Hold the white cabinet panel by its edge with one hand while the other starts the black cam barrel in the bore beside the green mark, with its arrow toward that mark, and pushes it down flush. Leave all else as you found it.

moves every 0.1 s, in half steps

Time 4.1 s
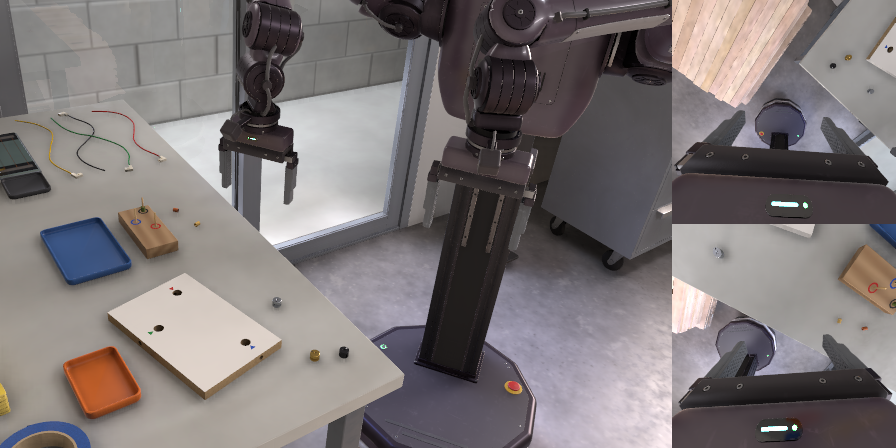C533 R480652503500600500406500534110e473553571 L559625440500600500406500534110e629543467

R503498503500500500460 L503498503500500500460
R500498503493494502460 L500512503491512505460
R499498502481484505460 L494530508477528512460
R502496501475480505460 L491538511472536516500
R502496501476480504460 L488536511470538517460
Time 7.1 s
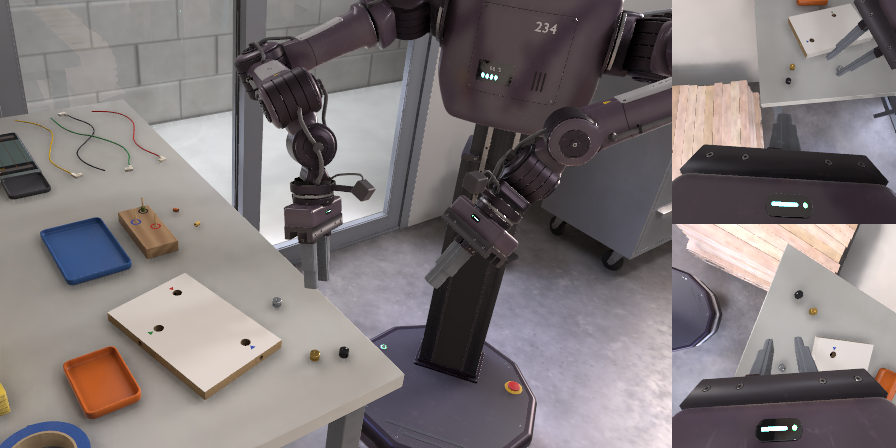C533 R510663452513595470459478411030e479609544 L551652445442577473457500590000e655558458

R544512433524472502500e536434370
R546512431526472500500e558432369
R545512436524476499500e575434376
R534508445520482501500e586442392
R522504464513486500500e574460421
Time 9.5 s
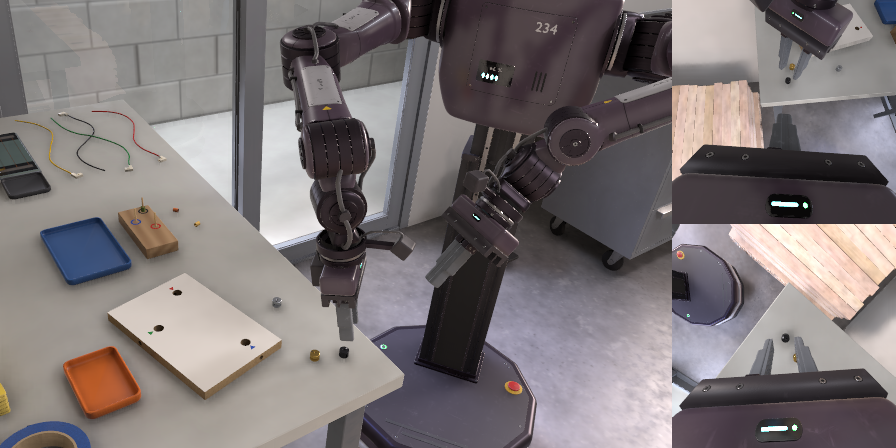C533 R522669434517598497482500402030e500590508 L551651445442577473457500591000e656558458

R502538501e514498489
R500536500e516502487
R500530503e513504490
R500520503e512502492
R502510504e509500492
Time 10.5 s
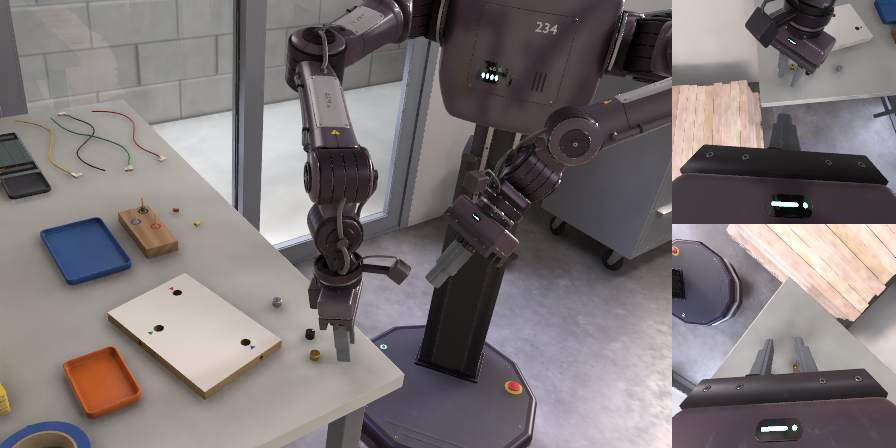C533 R521677433517598498483500401030e502590506 L551651445442577473457500591000e656558458

R479464519e479470514
R464472528e471464520
R454490535e471478526
R454504535e475496524
R459514531500502500500e479508519
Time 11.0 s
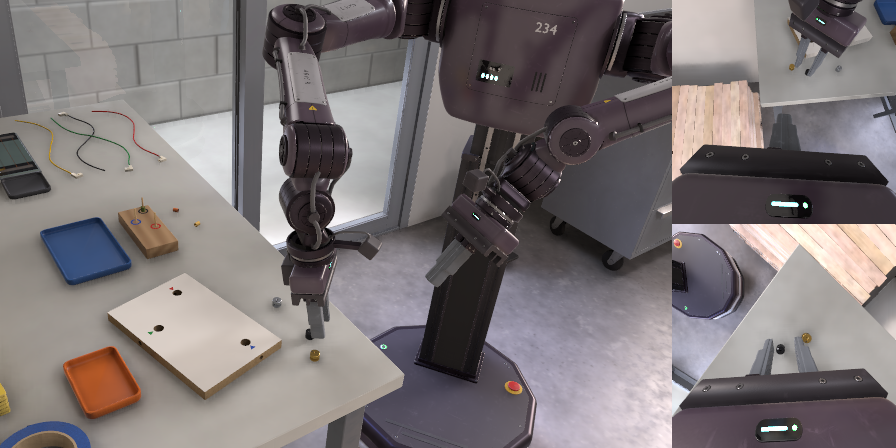C533 R510673441517598497483500401030e493584513 L551651446442577473458500591000e656558458

R478524521e492512509
R494522508
R502512504
R503504503
R502498501
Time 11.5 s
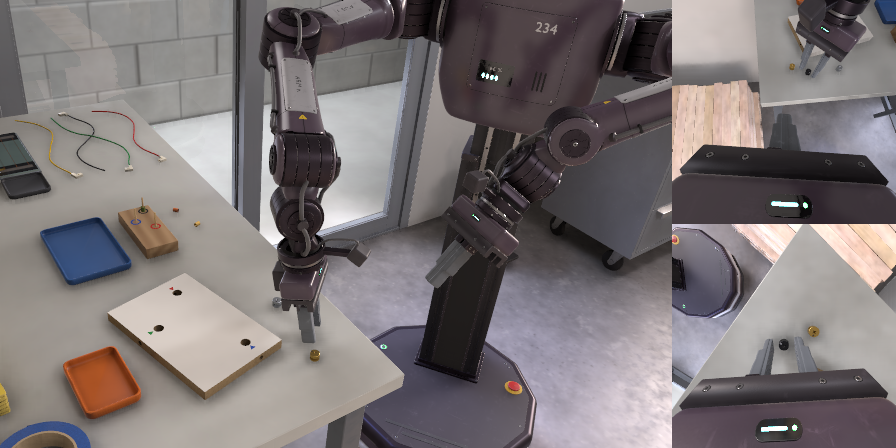C533 R508677442517598497482500402030e491586515 L551651445442577473457500591000e656558458

hold
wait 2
R502498501500500500470
hold
R502498504
hold
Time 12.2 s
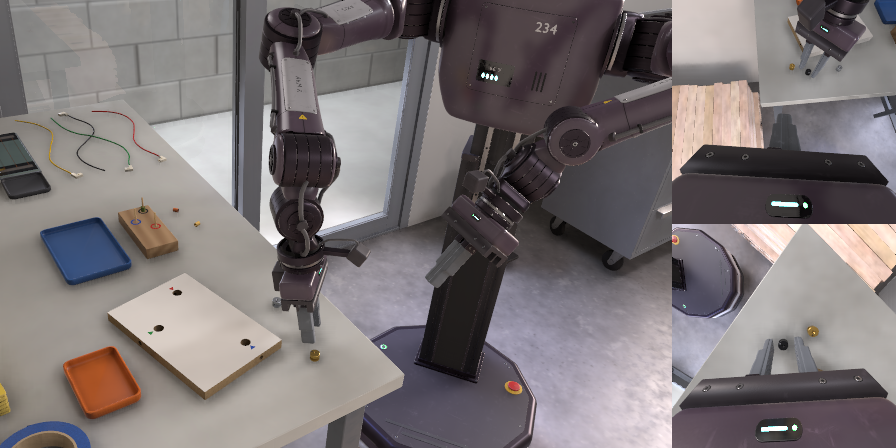C533 R508677442517598497482500402030e491586515 L551651445442577473457500591000e656558458

hold
hold
hold
hold
Re507518495
hold
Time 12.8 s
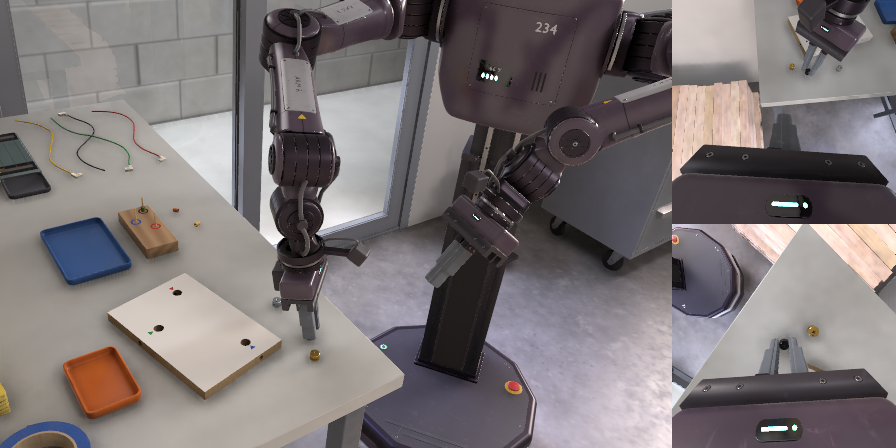C533 R508677442517598497483500402013e491587515 L551651445442577473457500591000e656558458

R502486504500506500500e502512504
R503462503499518502500
R499450502494536501500
R493450502489552501500
R480462502486560501500
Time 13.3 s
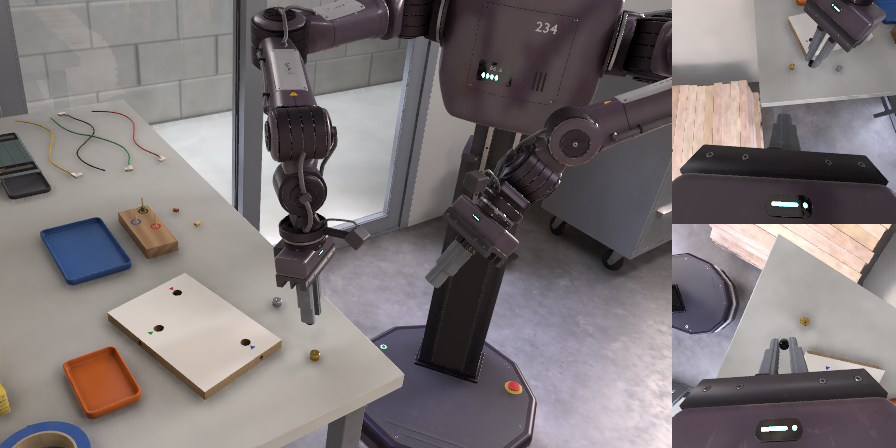C533 R507668442514598488458496410013e485587522 L551651445442577473458500591000e656558458

R466474501484562500500
R457486499486562499500
R456494497487562497500
R454500499488562496500 L484502497
R454498499488562493500 L458506494
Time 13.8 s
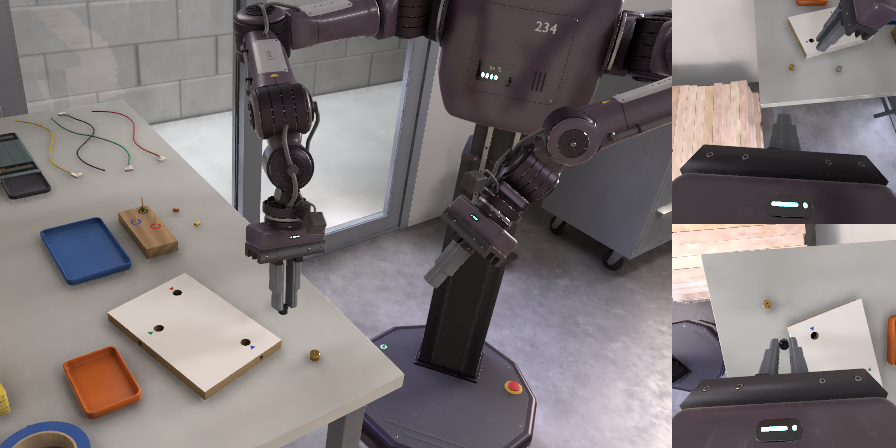C533 R495665441503595470414488451013e478590533 L549652445442577473457500591000e654558458

R453498498488562493500 L429512492e429518496
R452500499489562491500 L408516487e406524501
R453500501492562491500e498502506 L396518485e401530507
R454498499493560489500 L395516484e401534514
R456494497493560489500 L396516485e403542521
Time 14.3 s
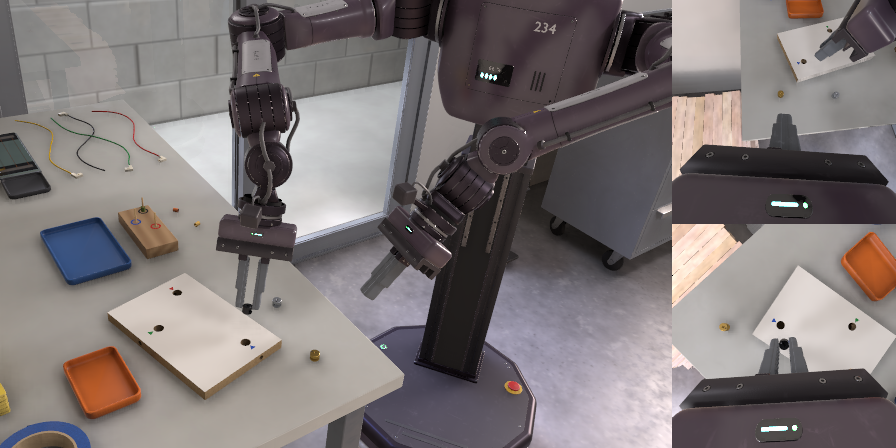C533 R482665440492593464401495509013e476592538 L524657440442577473458500591000e630565459

R456496500496562489500 L396520485e404550530
R454498499497562487500 L399528485e400556540
R456498497499562486500 L400534483e406572550
R454498499500562487500 L415538487499500502500e419590552
R456496497502560488500 L441542490e436586554
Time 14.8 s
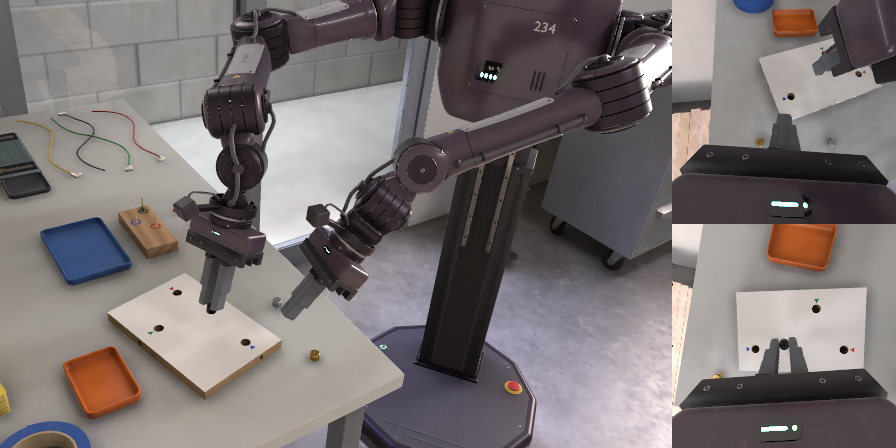C533 R468665439483594470423507563013e478593534 L496665436442577473458500591000e605582469

R457496499503562490500 L469530493
R457496499506562489500 L494510498
R463498501508554491500 L506500499
R473498501505540494500
R479500501505532497500
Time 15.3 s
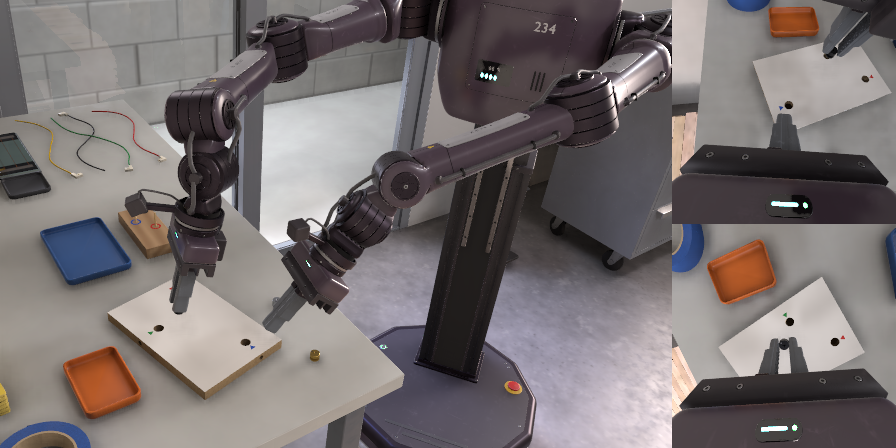C533 R457665438480597485466508594013e487591520 L491670434442577473458500591000e600588474

R479500501505532497500
R478492492500524500500e562484437
R480486489496514505500e542492462
R494500508503512500500e524504481
R503514518507510495500e514508489
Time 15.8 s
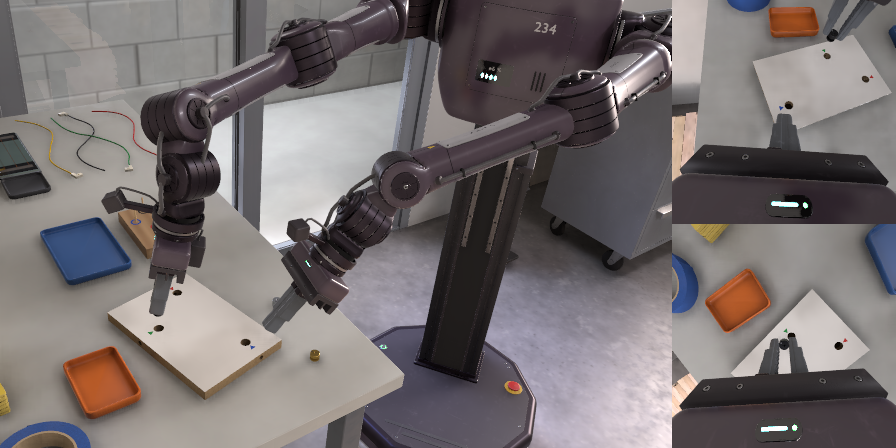C533 R450664435479597490486507599013e498588509 L491670434442577473458500591000e600588474

R505516517507510495500e508508494
R500504510504510498500e504504498
R499500507504510498500e503506500
R496500505503510500500
R496500505503510500500e503504497
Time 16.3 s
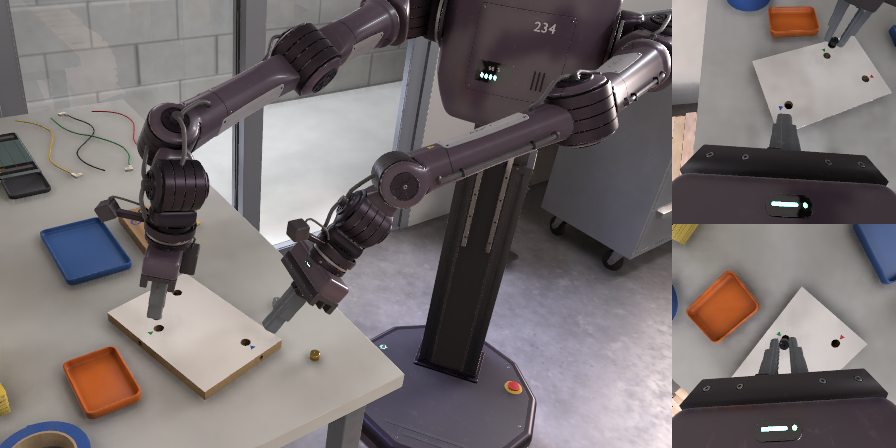C533 R449668437482598498495501600013e499590509 L491670434442577473458500591000e600588474

R499498507503508500500
hold
hold
hold
hold
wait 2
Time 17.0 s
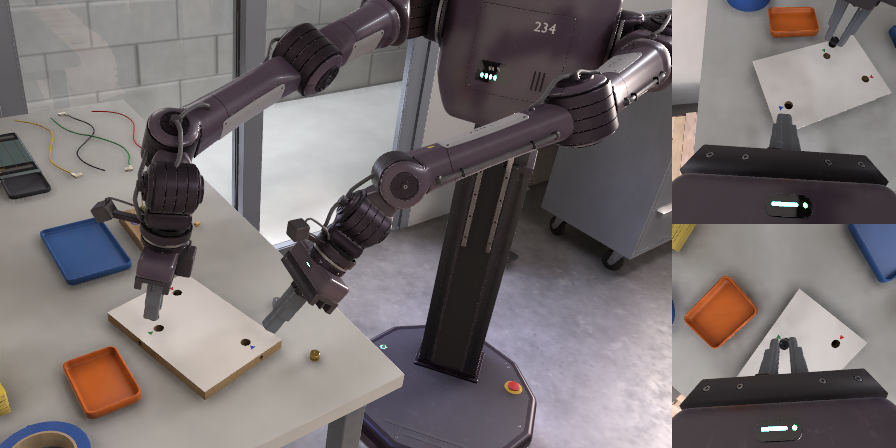C533 R448668437482598500499500600013e499590509 L491670434442577473458500591000e600588474

L506496502
L507496503
hold
hold
R509506508 L504514501
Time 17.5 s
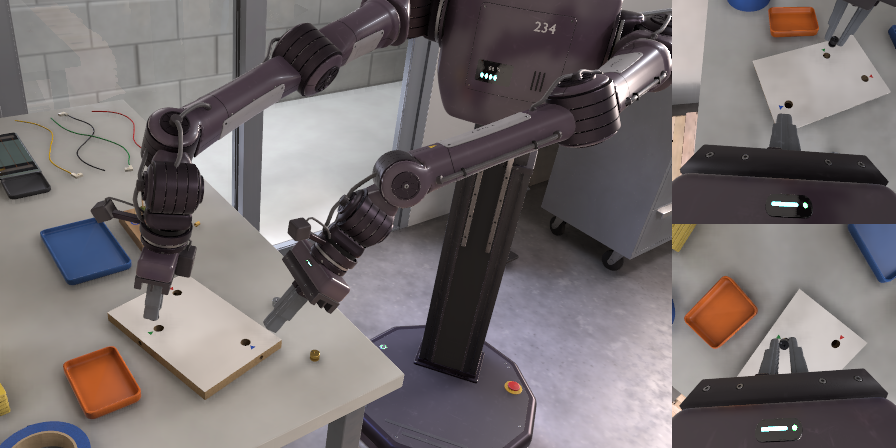C533 R448668437482598500499500600013e499590509 L491670434442576473458500591000e600588473

R512516507e499524504 L506528502
R512516507e499530507 L506522502
R508510506e502520504 L504510501
R508504506e502510501 L504506501
Re503506500 L506508502
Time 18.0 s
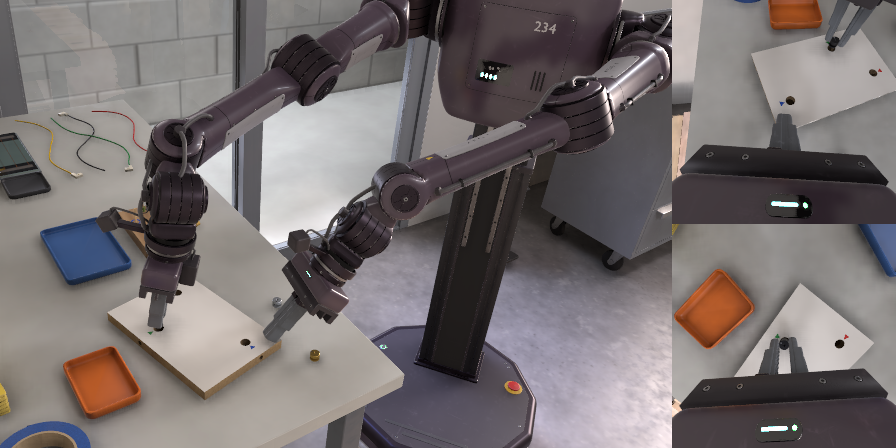C533 R449672437482598500499500600013e498595510 L492674434441576472458500591000e599592475

hold
hold
hold
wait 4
R506496505
hold
